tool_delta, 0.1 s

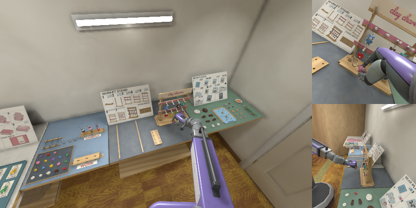R 147 776 642, -35 90 25, -34 -37 86, 0, tips 15 33 122, 16 63 122, 7 33 70, -8 29 64, -17 31 57. Base. Camera 877, 0 67 74, 100 0 0

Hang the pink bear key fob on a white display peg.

R489508494491507526499t501512496i502488497m500500500r500499500l501500500
